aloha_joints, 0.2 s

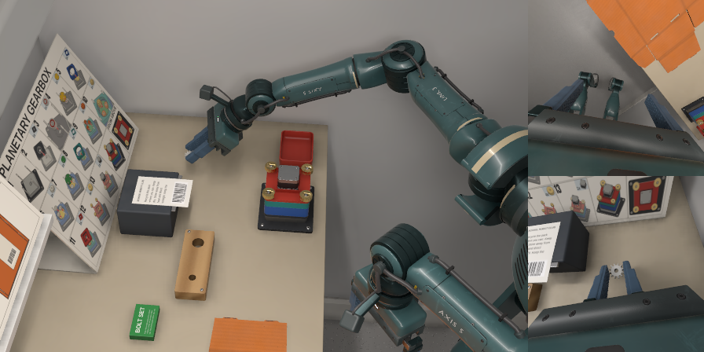R joints 84 100 -103 74 -80 27 -4, 393 -749 55, 64 -30 -70, -43 -90 -1, 26. L joints 113 1 -88 79 112 -96 79, 410 -73 246, 0 0 -100, 0 -100 0, 110. Torso joints 318. Base. Camera 907 387 1268, -36 -59 -72, -86 51 2
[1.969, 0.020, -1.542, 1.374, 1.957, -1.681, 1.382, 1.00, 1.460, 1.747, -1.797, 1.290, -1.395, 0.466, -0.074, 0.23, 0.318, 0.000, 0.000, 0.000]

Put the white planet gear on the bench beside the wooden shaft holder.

[1.967, 0.021, -1.544, 1.376, 1.955, -1.678, 1.383, 1.00, 1.472, 1.863, -1.732, 1.551, -1.660, 0.532, 0.176, 0.13, 0.319, 0.000, 0.000, 0.000]
